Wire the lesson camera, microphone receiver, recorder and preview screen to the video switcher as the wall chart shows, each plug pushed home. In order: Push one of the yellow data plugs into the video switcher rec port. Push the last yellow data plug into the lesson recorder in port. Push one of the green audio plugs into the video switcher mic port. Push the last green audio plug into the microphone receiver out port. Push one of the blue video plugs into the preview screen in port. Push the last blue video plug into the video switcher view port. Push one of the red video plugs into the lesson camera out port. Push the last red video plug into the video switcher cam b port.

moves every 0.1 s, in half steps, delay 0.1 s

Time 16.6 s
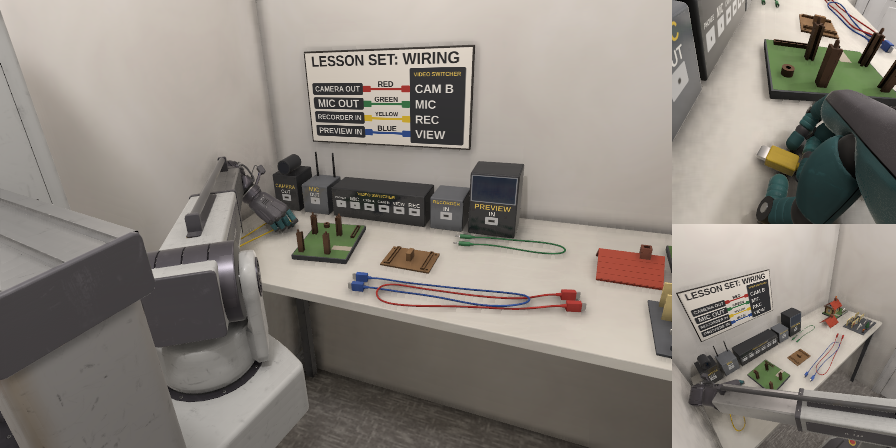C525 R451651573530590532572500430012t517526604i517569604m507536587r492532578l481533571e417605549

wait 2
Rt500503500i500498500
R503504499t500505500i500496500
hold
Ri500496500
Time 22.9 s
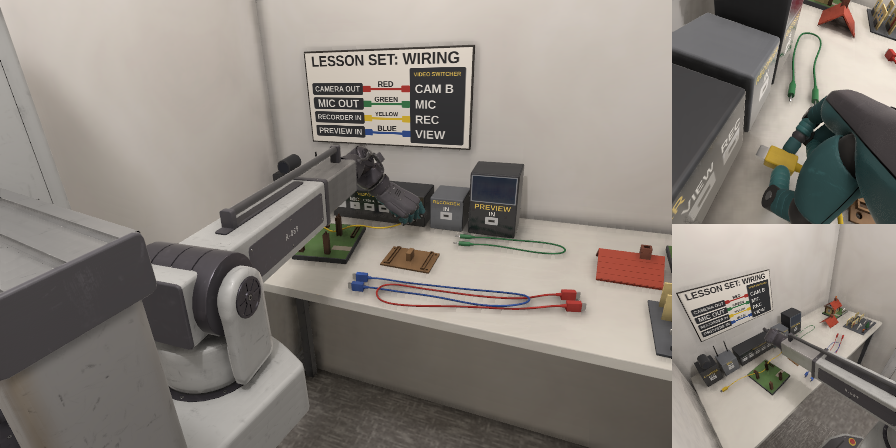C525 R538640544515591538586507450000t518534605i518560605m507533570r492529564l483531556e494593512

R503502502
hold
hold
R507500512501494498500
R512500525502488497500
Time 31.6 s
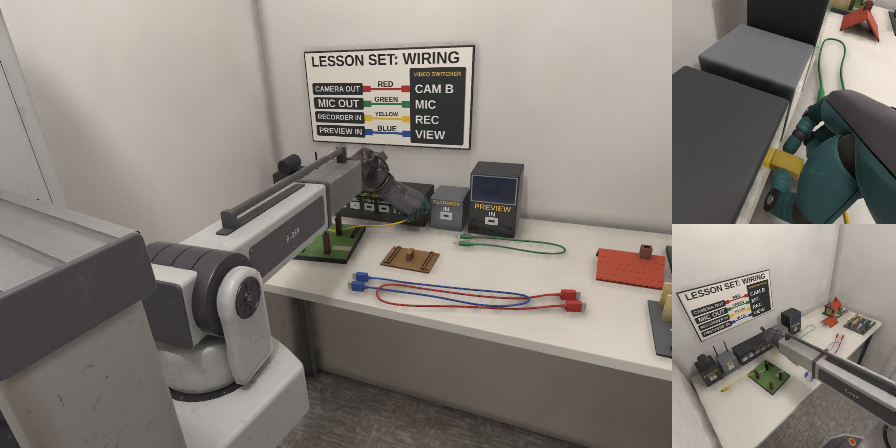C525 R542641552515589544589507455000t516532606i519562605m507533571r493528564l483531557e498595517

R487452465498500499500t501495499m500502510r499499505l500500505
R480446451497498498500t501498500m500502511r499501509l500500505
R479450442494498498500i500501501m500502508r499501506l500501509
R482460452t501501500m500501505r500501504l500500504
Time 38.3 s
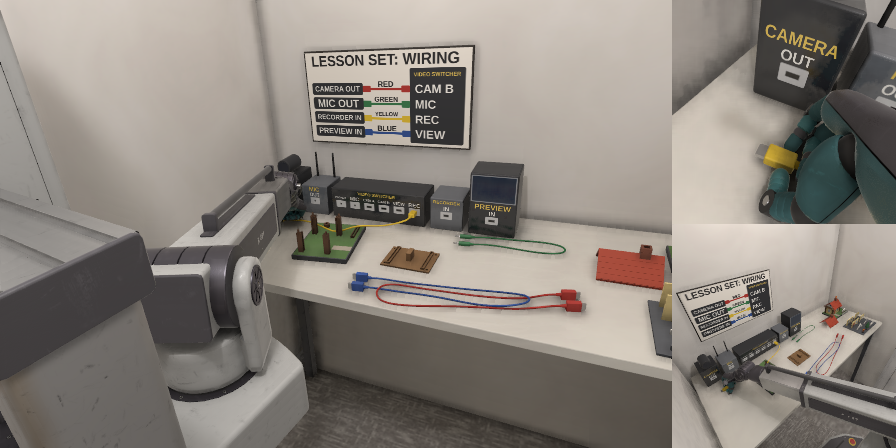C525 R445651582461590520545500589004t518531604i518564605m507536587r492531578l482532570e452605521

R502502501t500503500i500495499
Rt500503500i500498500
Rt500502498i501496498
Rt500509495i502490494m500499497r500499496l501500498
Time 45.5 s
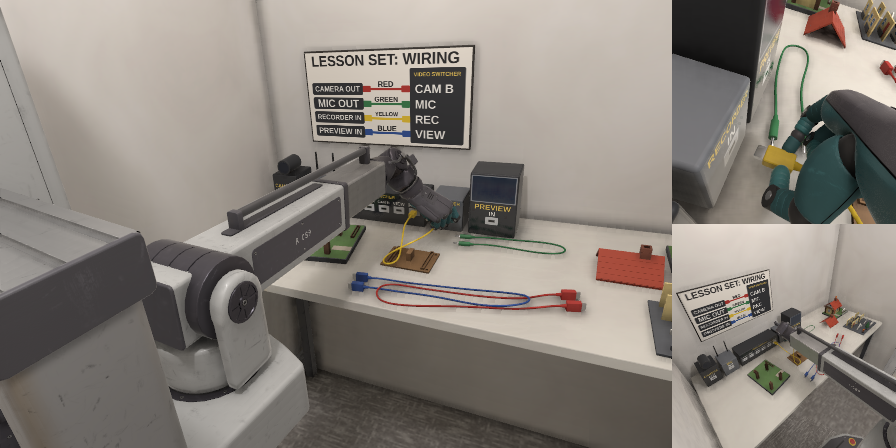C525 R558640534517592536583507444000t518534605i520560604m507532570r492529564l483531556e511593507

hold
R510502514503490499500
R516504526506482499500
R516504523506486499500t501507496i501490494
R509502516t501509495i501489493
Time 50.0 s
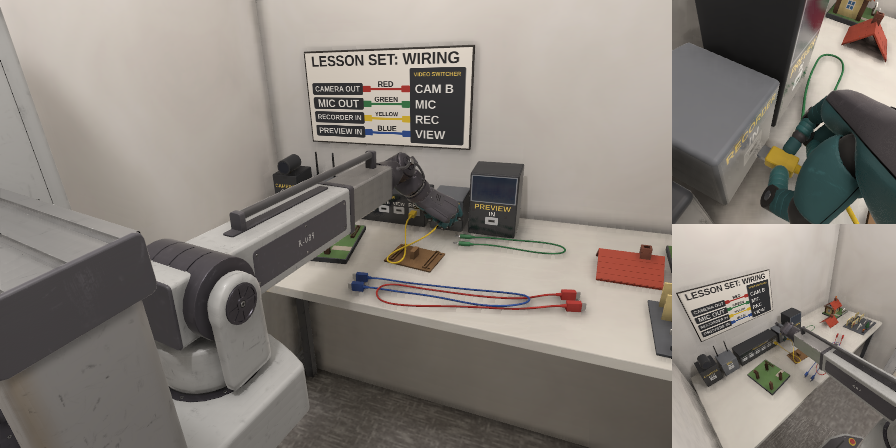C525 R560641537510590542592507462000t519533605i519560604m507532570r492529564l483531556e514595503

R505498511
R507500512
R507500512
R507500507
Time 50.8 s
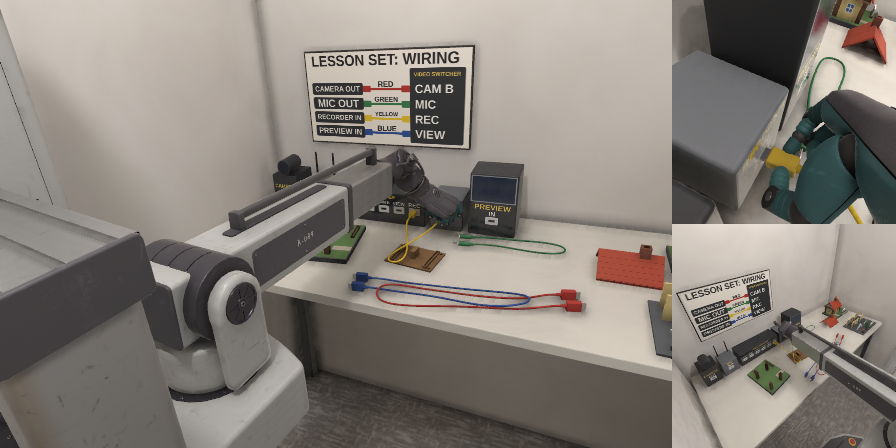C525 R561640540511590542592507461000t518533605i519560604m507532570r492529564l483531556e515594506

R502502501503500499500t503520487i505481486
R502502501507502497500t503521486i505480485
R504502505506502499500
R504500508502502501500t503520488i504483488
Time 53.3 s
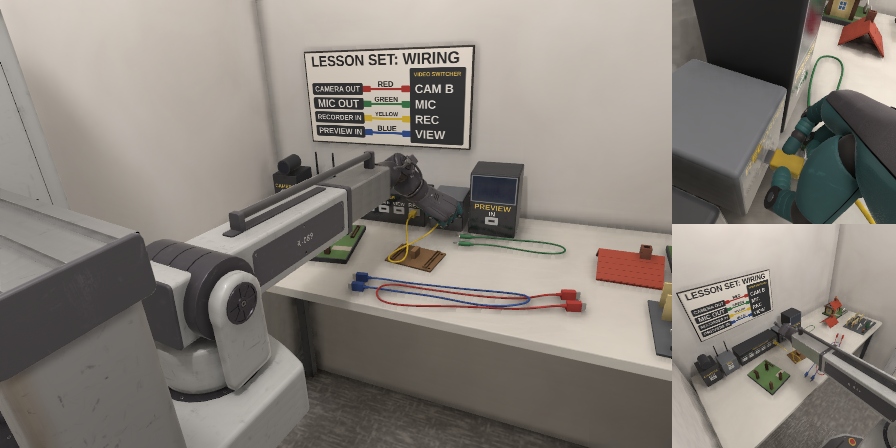C525 R562641541516587547590507456000t516534605i520559603m507532570r492529564l483531556e513596505

R505502511498504503500
R505504513
R507504514499500502500
R509504516499500502500
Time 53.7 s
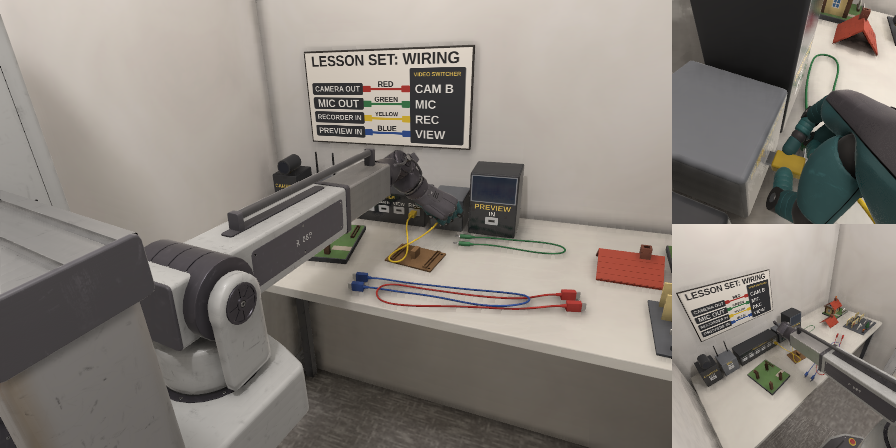C525 R562640541517588545588507453000t514534605i519559603m507532570r492529564l483531556e514595508

R509506518
hold
hold
hold
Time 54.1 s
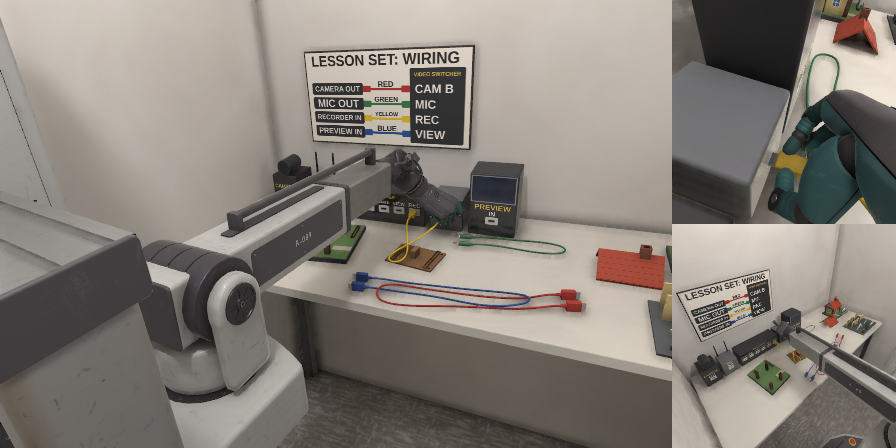C525 R562640542516588545588508453000t513534605i519559603m507532570r492529564l483531556e515595509

R504504508500498500500
R502504504501496498500
R501506498503496495500
R499506497506496494500
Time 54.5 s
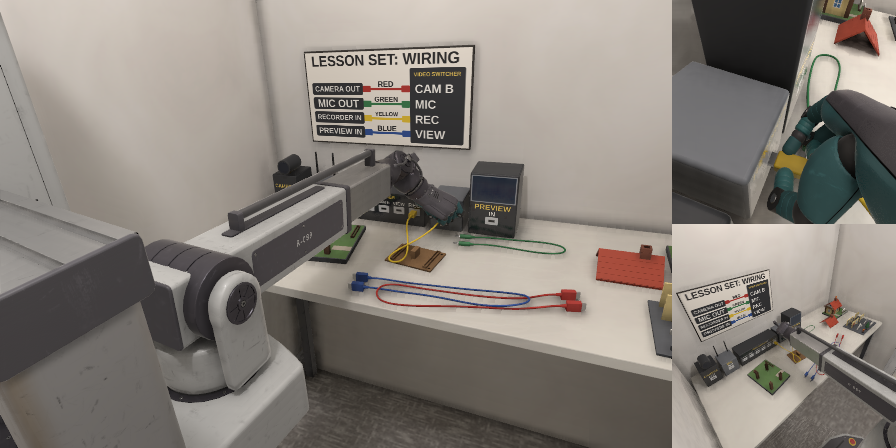C525 R562640542517587546589507454000t514534605i519559603m507532570r492529564l483531556e514595508

R501506498505496496500
R502506501505498496500
hold
R502504501
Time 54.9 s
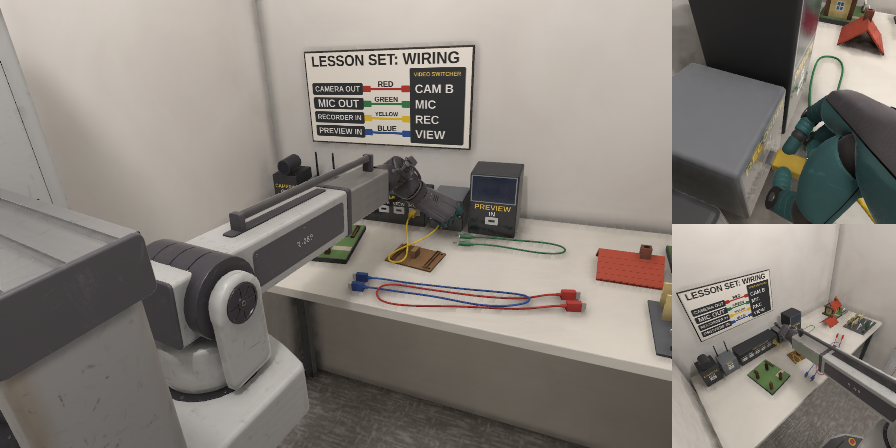C525 R562641541519584550590506456000t516534605i520559603m507532570r492529564l483531556e513598505

hold
hold
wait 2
R502502504
R504502508
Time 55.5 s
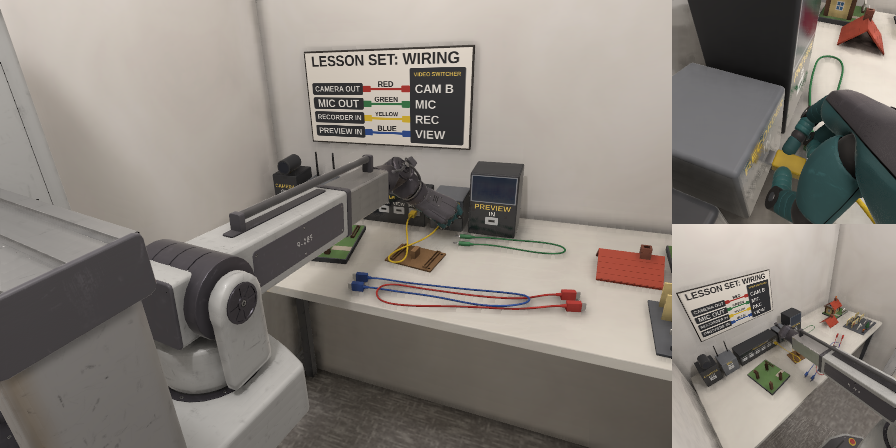C525 R562641541519584550590506456000t516534605i520559603m507532570r492529564l483531556e512598504

R505504511
R505504511500502500500
R505504511
hold
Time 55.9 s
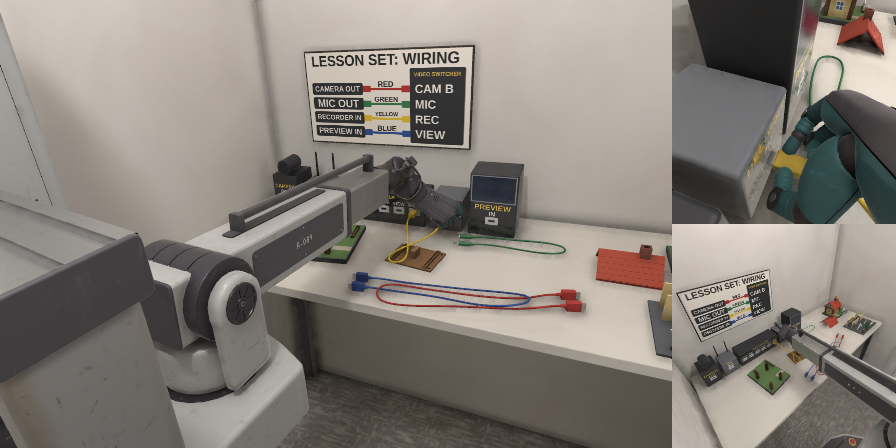C525 R562641542520584550589506455000t514535605i520559603m507532570r492529564l483531556e513598505

hold
R502502504496498502500
R500500500492498504500
R500500500496500509500
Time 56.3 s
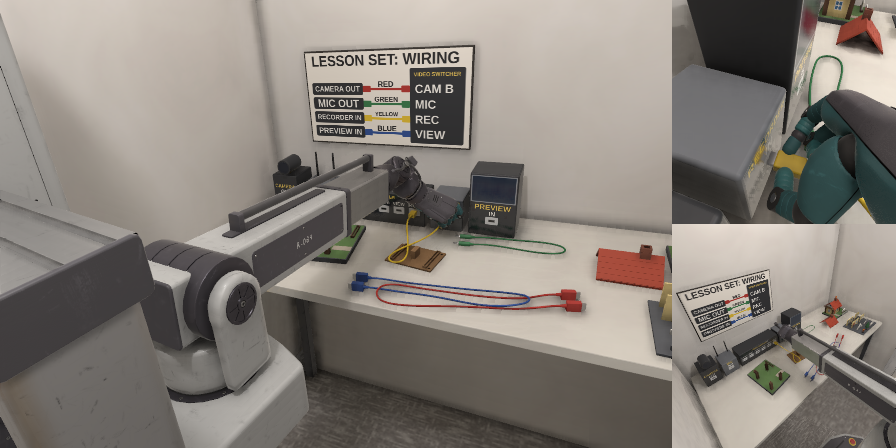C525 R562641542519585550589506455000t514535605i520559603m507532570r492529564l483531556e513598505

R501500503501500513500
R502500504504500512500
R504500505505498511500
R504502505501498506500
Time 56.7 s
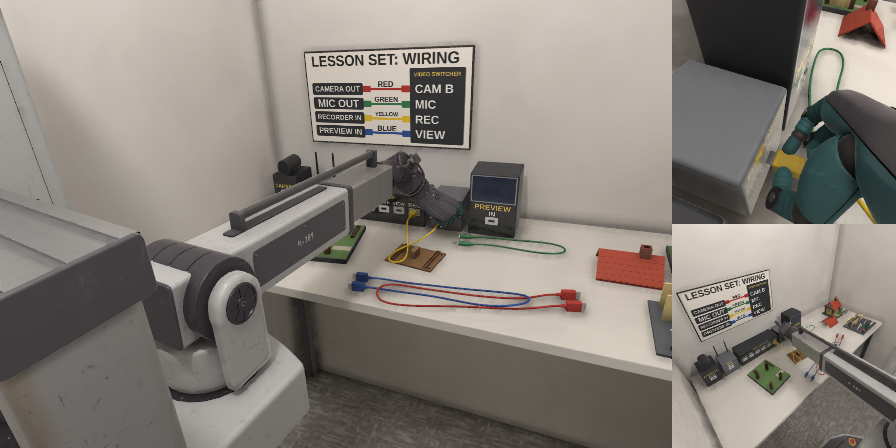C525 R562641541513586550588513455000t515534605i520559603m507532570r492529564l483531556e515595505

R502502504498500499500
hold
hold
R502502501496504495500
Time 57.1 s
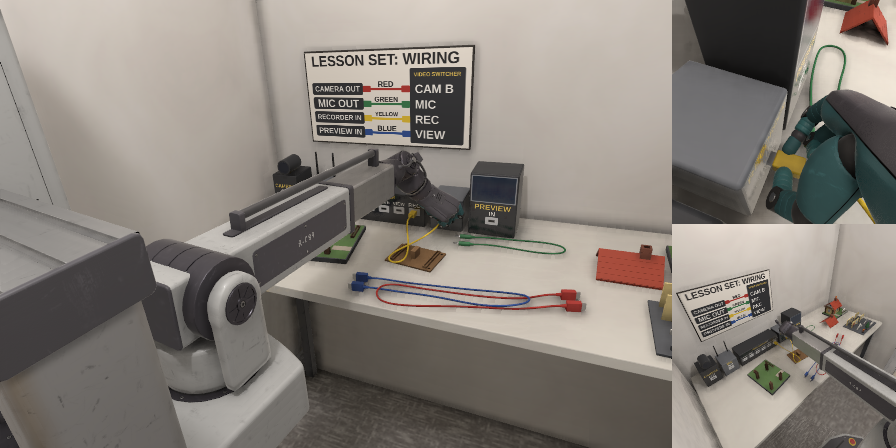C525 R562641542512586550588514455000t515534605i520559603m507532570r492529564l483531556e516595505

R502502501492506490500
R502502501493506488500
R503500502495506489500
R503500502493504488500
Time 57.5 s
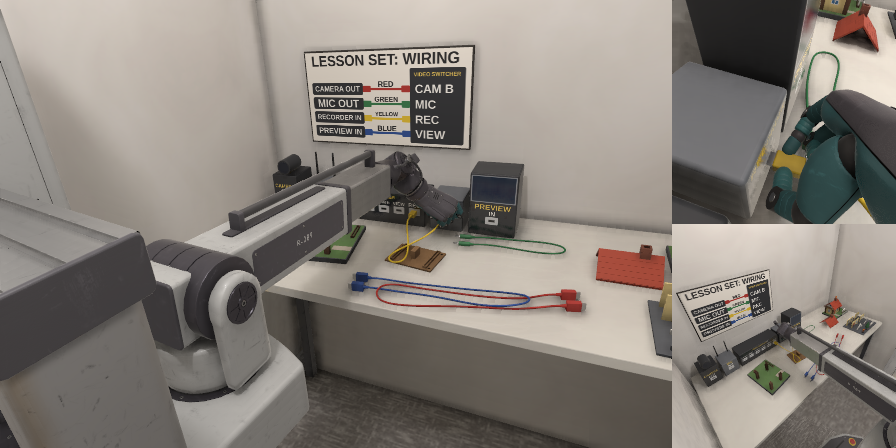C525 R562641542518586547588507452000t515534605i520559603m507532570r492529564l483531556e513596507

R503500502492502487500
R505502503498500496500
R505500503504500505500
hold
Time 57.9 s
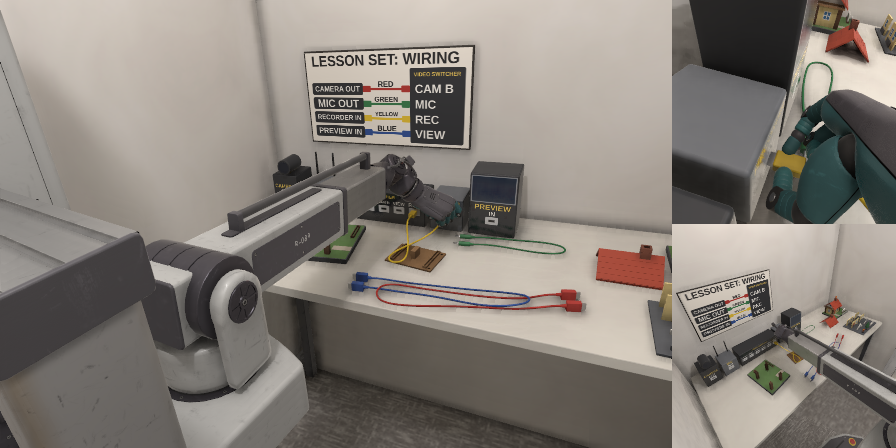C525 R562641542524587544587501451000t515534605i519560604m507532570r492529564l483531556e511598509

hold
R504502505499500502500
R504502508
R506502509502498501500
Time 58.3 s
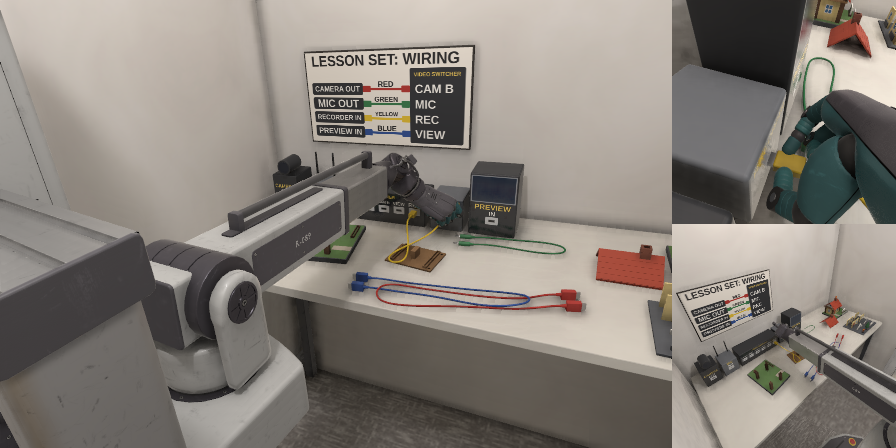C525 R562641542522587545587504450000t514535605i519560604m507532570r492529564l483531556e512597509

R507502512
hold
hold
R503504509499500502500
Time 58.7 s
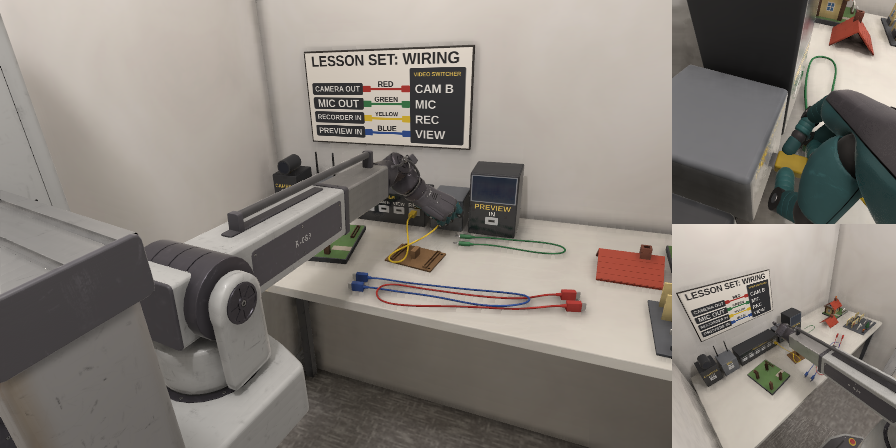C525 R562641542521586546587505451000t513535605i519560604m507532570r492529564l483531556e513597509

R502502508499502502500
R502502511498504499500
R502502511498504499500t507521486i504480485
hold
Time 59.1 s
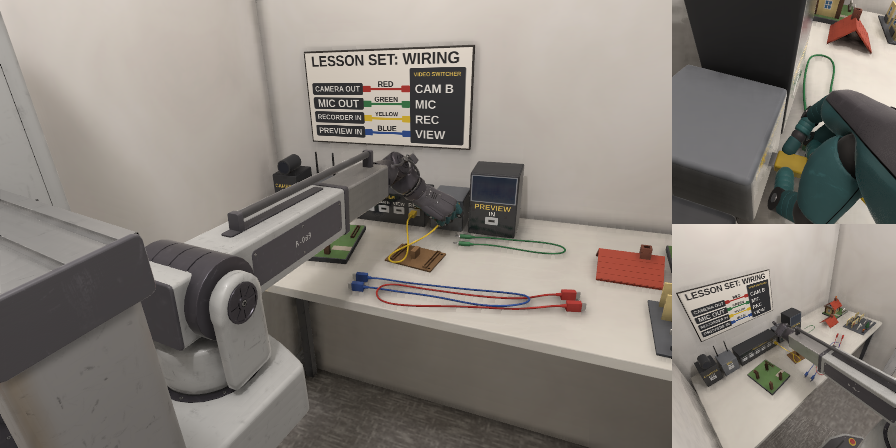C525 R562641542522586545586505449000t513535605i519560604m507532570r492529564l483531556e513597510

R504504512
hold
hold
hold
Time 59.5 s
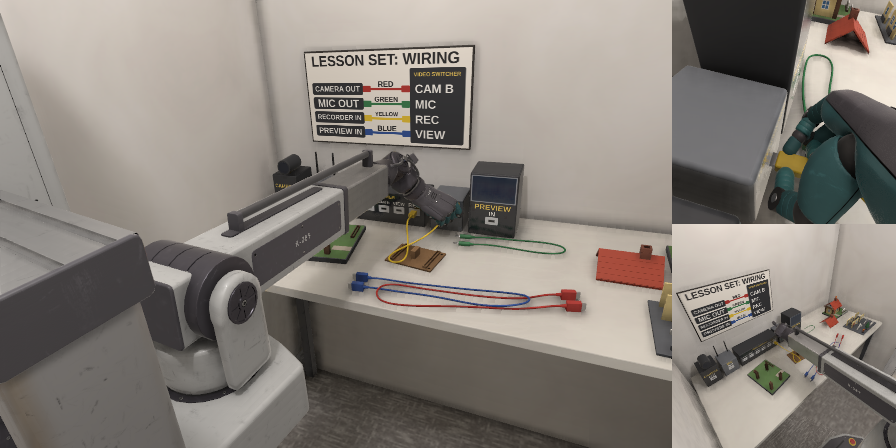C525 R562641542522586545585505448000t514535605i519560604m507532570r492529564l483531556e513597510

R502502511
hold
hold
R503502509
R506504509
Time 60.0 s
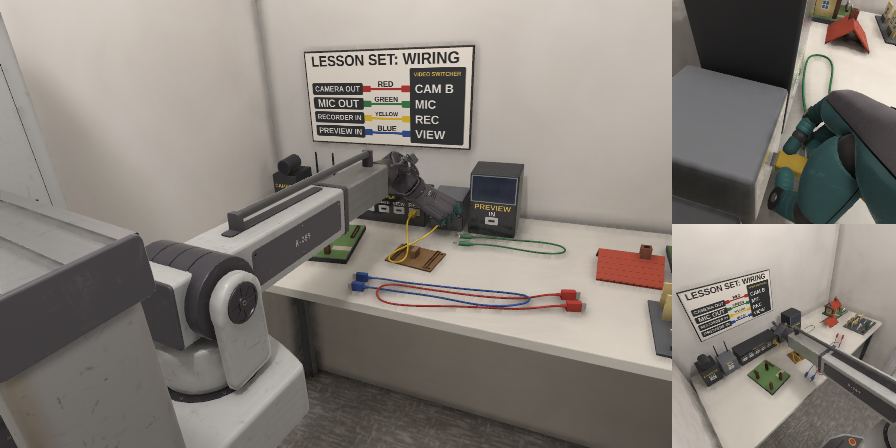C525 R562641542522586545585505448000t514535604i519560604m507532570r492529564l483531556e513597510

hold
R507504512500500500500
R507504514
hold
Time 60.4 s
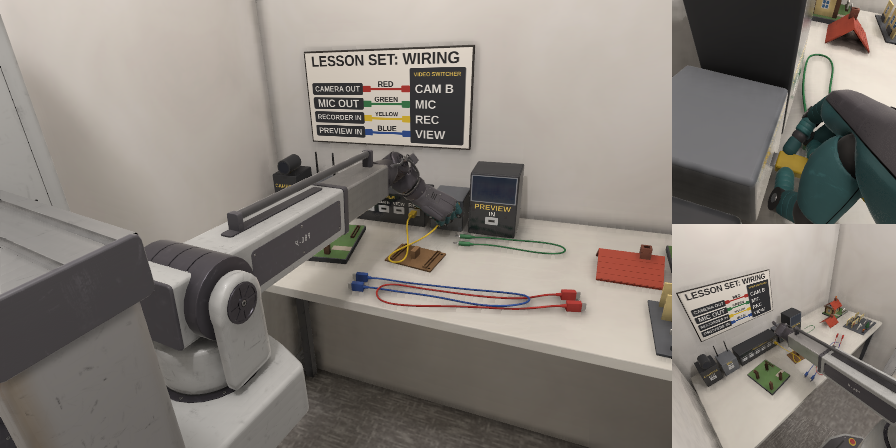C525 R562641542522586545585506448000t513535604i519560603m507532570r492529564l483531556e513597510

hold
R504502505
R499502497t507521487i505480486
R499500497t505515490i503486491m500500503r500500503l500500502
R501500498t502503496i500498498m500502511l500500508
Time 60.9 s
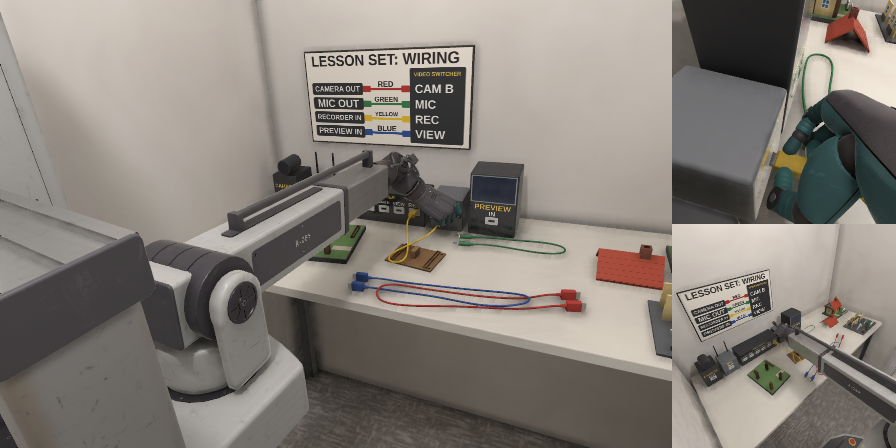C525 R562641542522586546585506448000t515534605i519560603m507532570r492529564l483531556e513597510

Rt502495500i499507501m499503511r499501509l500501509
Rt502492501i499508502m499504513l499501511
Rt502491502i499508502
Rt501496499i499504501m500501505r500501503
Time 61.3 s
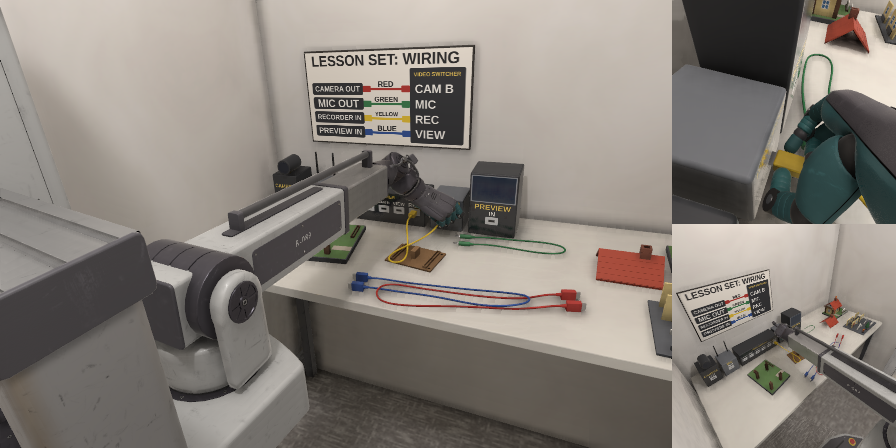C525 R562641542522586545585505448005t517531605i518565604m506535581r492529573l482532565e512597510

Ri500501500m500501502r500501503l500501504
Rt500501499i500499500m500501502r500501503l501501502
R497500493497494501500
R495500487496486502500t500501500l501500501
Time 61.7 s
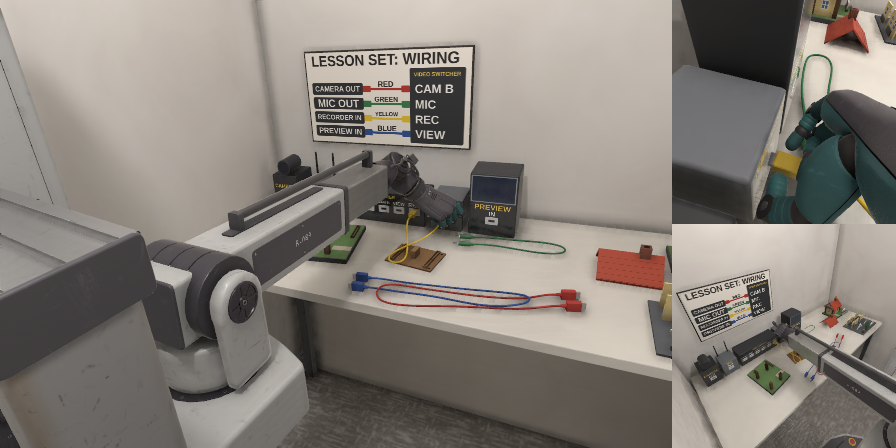C525 R562641542522587545586505449011t518527604i518569605m506537587r491531578l482532570e512597510

R496500488
R501500496500496500500m500500499
hold
hold
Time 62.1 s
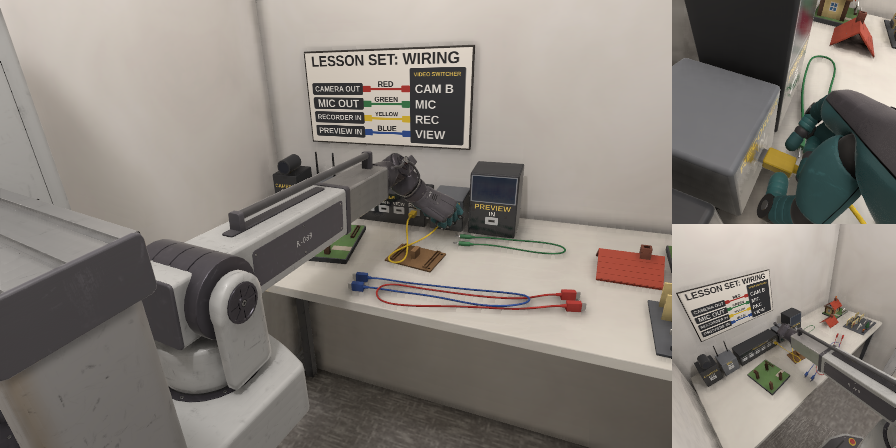C525 R561641540519587545589505454010t518528604i518568605m506537587r491531578l482532570e512596506

R499500502500502500500t500501500i500498500
Rt500505500i501495499
hold
R502502501i501495499
Ri500495499
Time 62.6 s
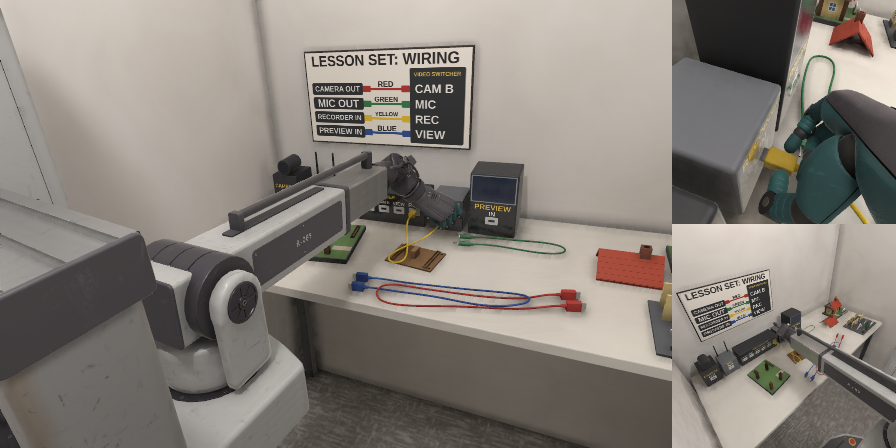C525 R561641540519587545588505453005t518531604i518564605m506537586r491531578l482532570e512596506

Rt500501500i500495499
Rt500499499i500498499
Rt501506496i502493496m500498497r500499497l501500498
Rt501513493i502488492m500498496r500499496l501499496
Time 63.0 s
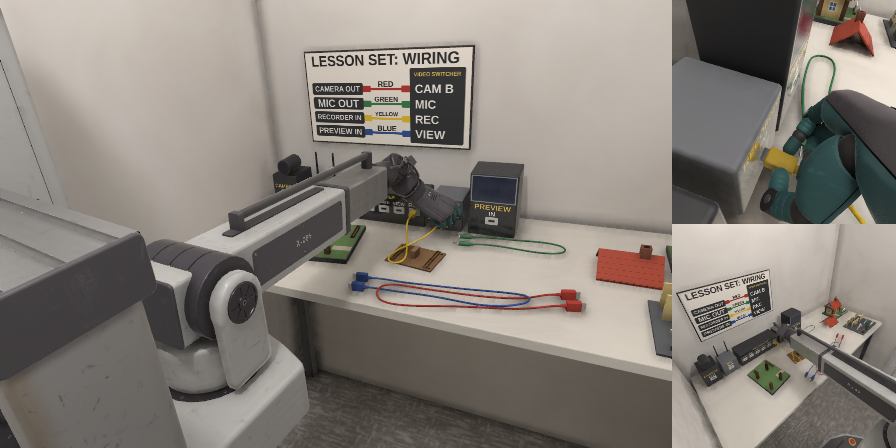C525 R561641540519587545588505453003t518532604i518561605m506537586r491531578l482532570e512596507

R502500504t502519489i504483488m500498496r500499496l502499496
R504500508500502500500i504483488m500498496r500499496l502499496
R508500510t502521488i504481487m500498496r500499496l502500496
R508502513501502503500t503520488m500499496r500499496l501499496
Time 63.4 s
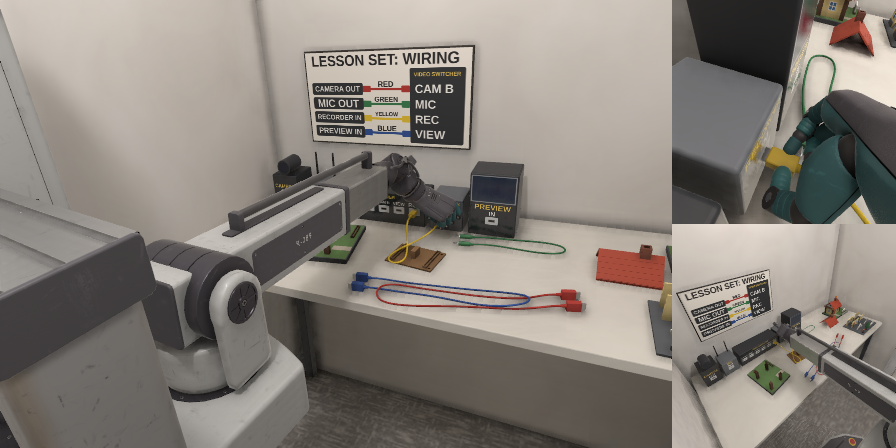C525 R561641540519587545588505452000t517533603i519560603m506534582r492530575l483531566e512596507

R509504516t504520488m500499496r500499496l501499496
R509504518m500499496r500499496l500499496
R509504516500500500500m500499496r500499496
R507504514t504520487m500499496r500499496
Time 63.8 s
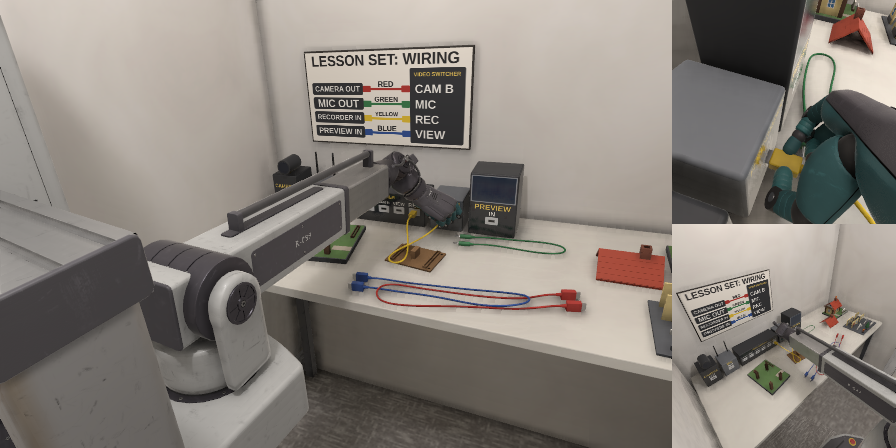C525 R562641541519587545587506451000t516534604i519560603m506533577r492529570l484530560e513596509

Ri504481487m500499496r500499496l500501499
hold
R505504511498498499500m500500497r500500497l500501499
R507504512498496496500
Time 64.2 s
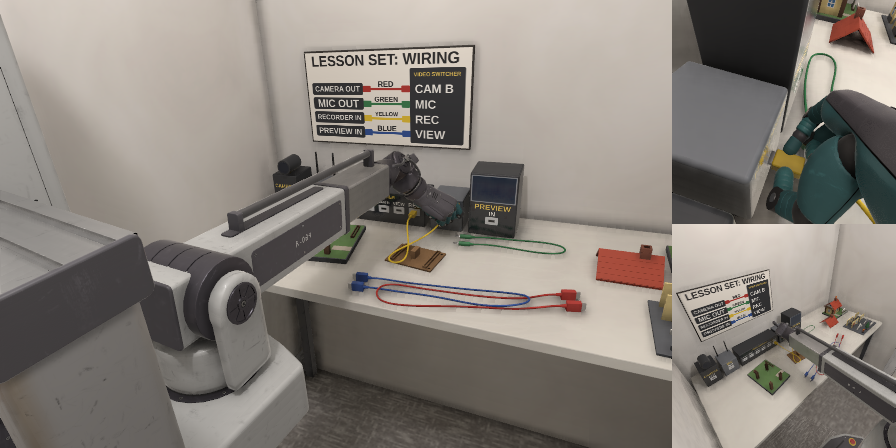C525 R562641542519587545587506451000t515534604i519560603m507532572r492528566l483531558e513596509

R508504513498494496500
R507504514499498502500
R504506515503504507500r500501498l501500500
R506504516499500502500
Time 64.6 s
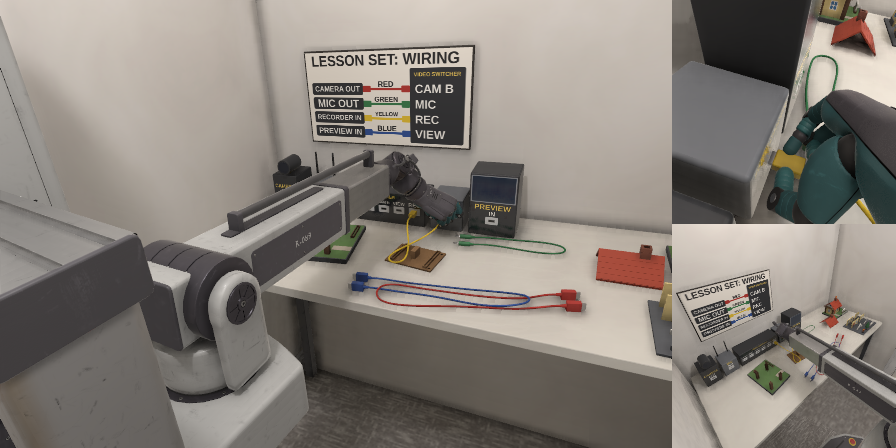C525 R562641542519587545587506452000t514535604i519560603m507532571r492528565l483531557e513596509

R509504516494494494500
R507504514498496496500
R505504513502500501500
hold
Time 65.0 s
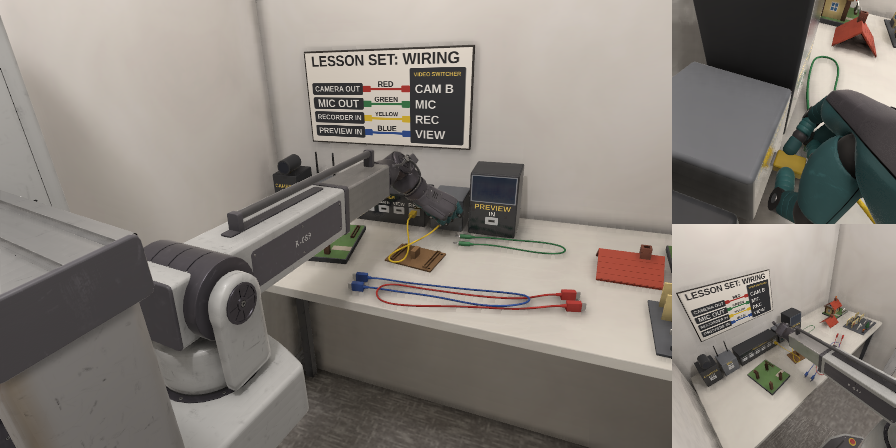C525 R562641542519587545588506452000t513535604i519560603m507532571r492528565l483531557e514596510

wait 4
R504504512
R504504512498498499500
R507502512497496498500
R505502513498498499500
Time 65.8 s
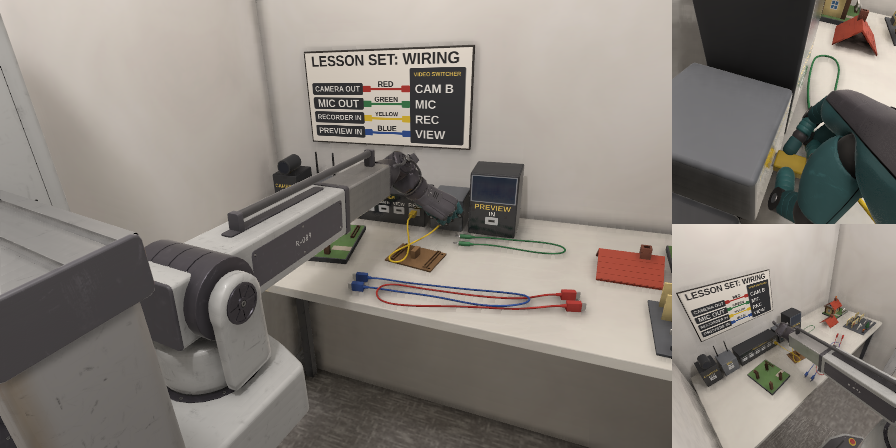C525 R563641543519587545588506452000t513535604i519560603m507532571r492528565l483531557e514596510

R504504515502504504500
hold
R505504513497496498500
R507504514496494495500
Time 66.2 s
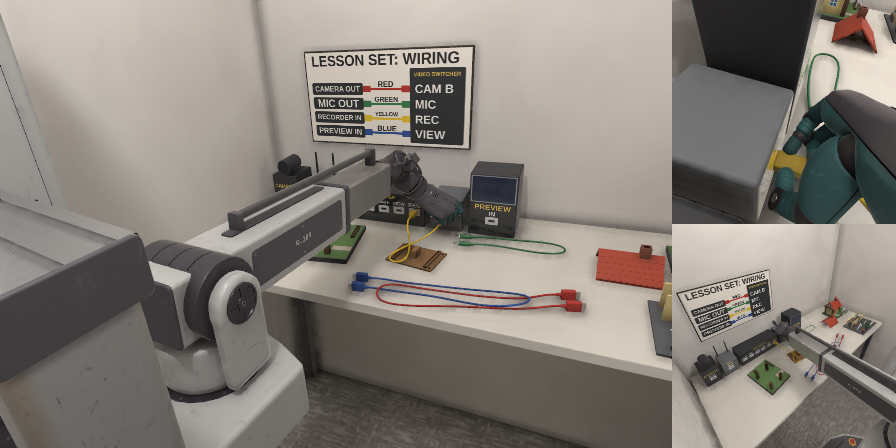C525 R563641543518587546587507451000t513535604i519560603m507532571r492528565l483531557e514596510

R505504513498498499500
R505504513501500503500
hold
hold
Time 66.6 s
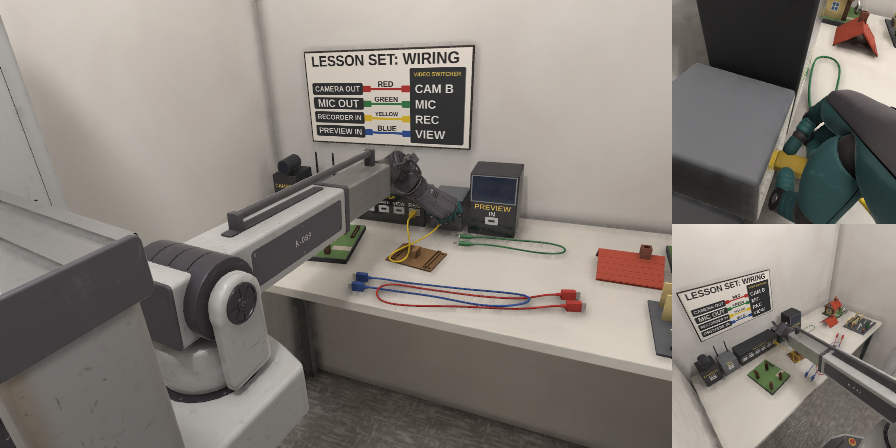C525 R563641543519587545587506452000t513535604i519560603m507532571r492528565l483531557e514596510

R502502504
R498500496
R496500495
R498500496
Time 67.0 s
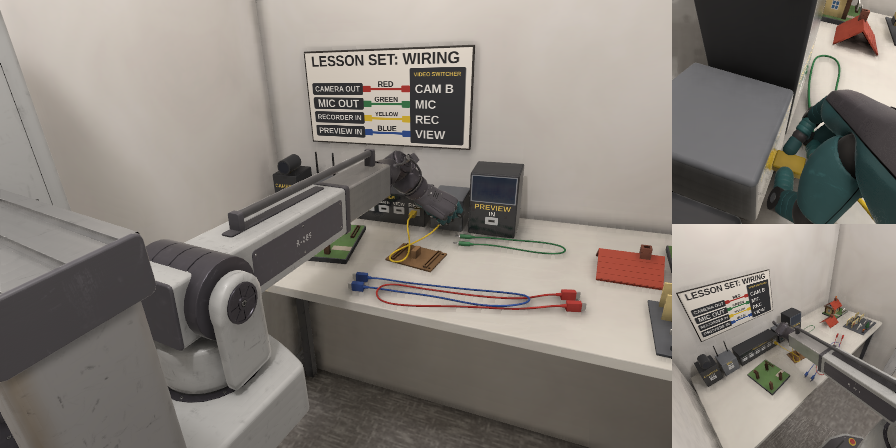C525 R563641543519587545588506452000t515535605i519560603m507532571r492528565l483531557e514596509

hold
hold
R500500500t502511494i502489494
R501500503t499500500i500501500r500500501
Rt500499500r500500499
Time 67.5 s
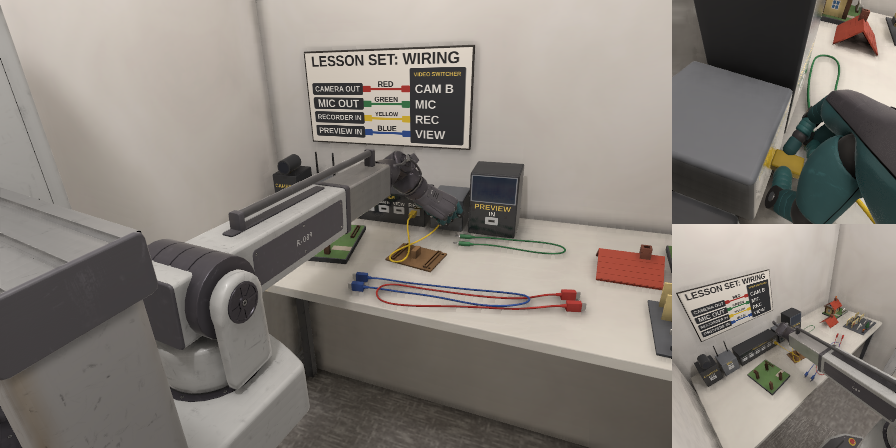C525 R562641542518587545588506452000t516535605i519560603m507532571r492528565l483531557e514596509

R502500501r500500499
R501492498t501499500i500499500r500500499
R498482492t501498500i500500499
R493466478t500494499i499504500m500500501r500500501l500500501
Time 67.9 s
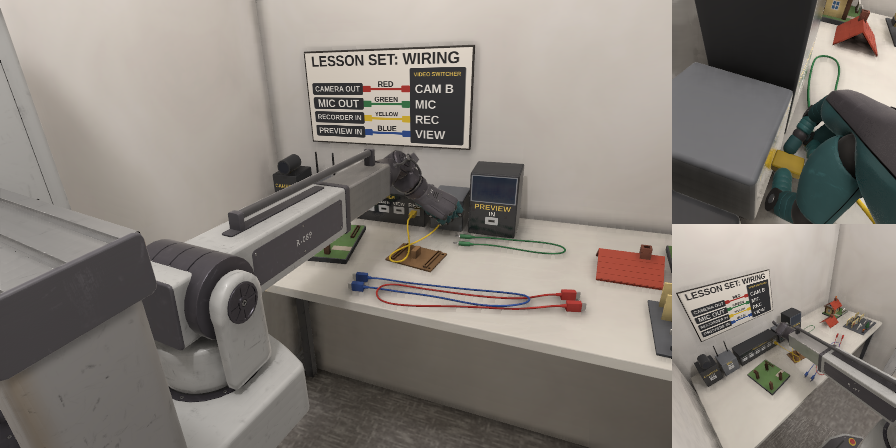C525 R562640543518587545588506452000t515533605i519562604m507532571r492528565l483531557e514595509

R486452464497498501500t501494500i499505501m500500506r499501506l499500502
R480446451493496500500t501497499m500502511l499500508
R479450442491496499500m500502508r499502509l500500510
R483460450493496500500t501500499m500501504r500502507l500501509
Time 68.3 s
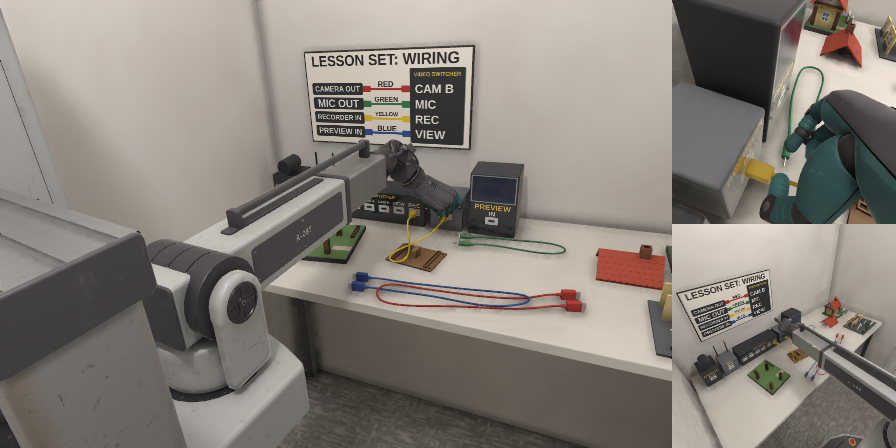C525 R559631535518588543588505454007t516527605i518566605m507532576r492529570l483531559e511587502

R489476466t501500500m500501503l500501506
R496488485m500501503r500501503l499502504
Rm500501503l500501502
Rm500501503l500501502
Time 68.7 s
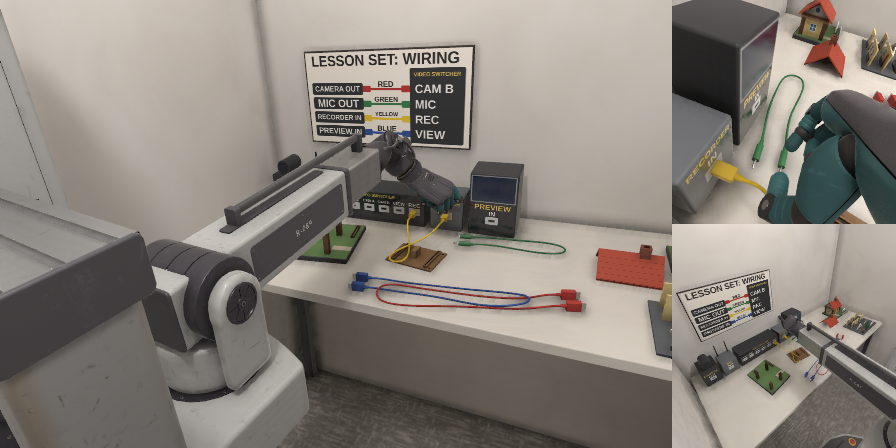C525 R556625527517590541589503455008t517528604i518567605m507534582r492531577l482532569e508582495

Rm500501503
Rm500501503
R504502498497494501500m499501502
R505502496497488501500m499501502
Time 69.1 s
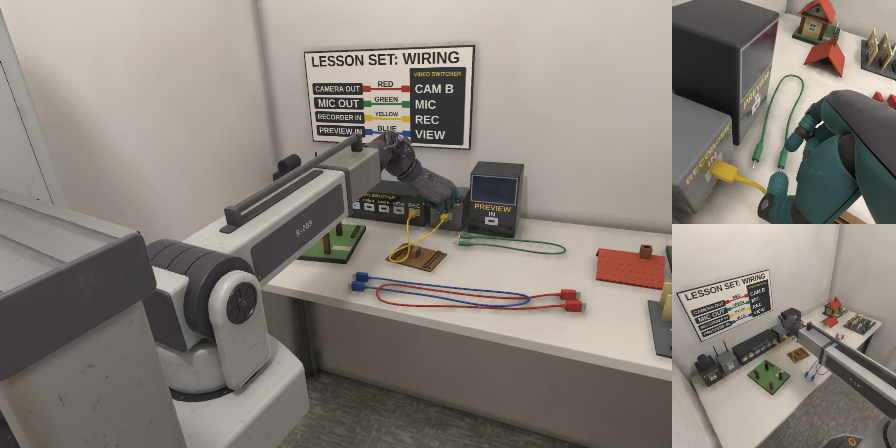C525 R556625527517590540590503456008t517528604i518567605m507535585r492531578l482532570e508582495

R509500494496482502500
R513500492494474501500m500501501
R514502493492468502500
R516502491492464502500
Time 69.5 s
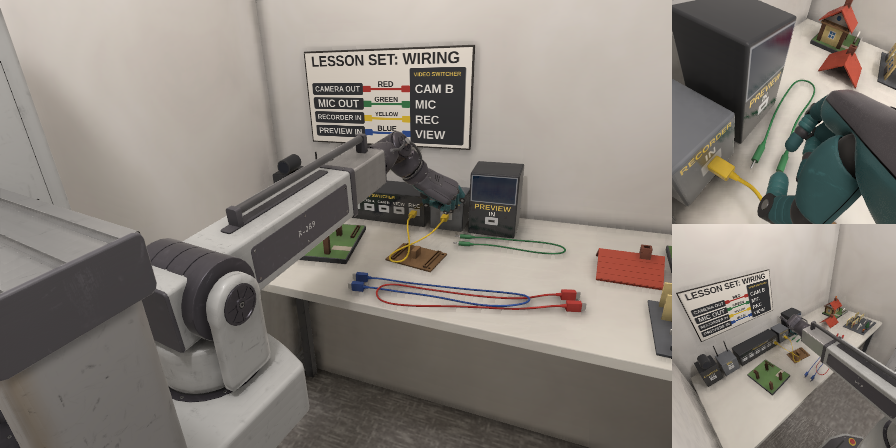C525 R558625526510592539596502471009t517528604i518567605m506536587r492531578l482532570e510581492

R516502491492462502500
R517500490493462500500
R516500491493464500500
R514502490491464499500
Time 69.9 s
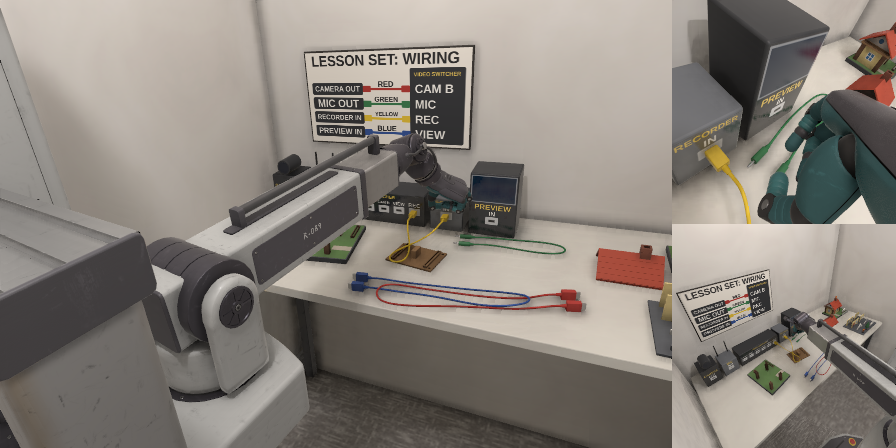C525 R561625524499594534600502498009t517528604i518567605m506536587r492531578l482532570e516581485

R514502490491462499500
R516502491491462499500
R516502491492464497500
R514502490492464497500
